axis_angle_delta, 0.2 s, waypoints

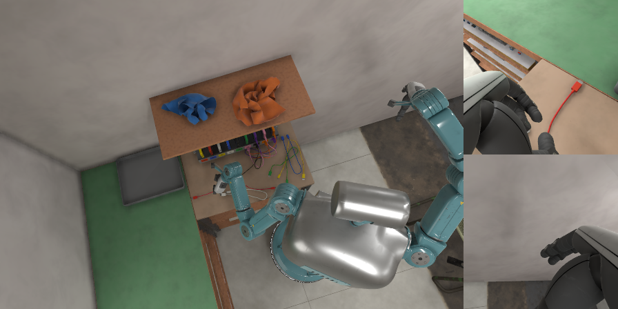R 472 -22 654, 0 0 -100, 100 0 0, 96, tips 15 -12 123, 21 106 124, 4 106 125. L 64 608 116, 24 53 -81, 91 16 37, 9, tips 18 -30 106, 18 -64 108, 6 -43 74. Base. Camera -202 248 1653, 27 21 -94, 39 -92 -9

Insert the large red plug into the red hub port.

right position: -0.1 0.0 -0.1; rotation: 0.63 -0.74 -0.24 0.2
left position: -1.7 1.5 0.0; rotation: -0.08 0.79 0.61 6.6; gripper: 0.8; thumb: 0.0 -0.1 0.0; index: -0.1 0.1 0.0; middle: 0.0 0.0 0.0
base: 0.0 0.0 0.0
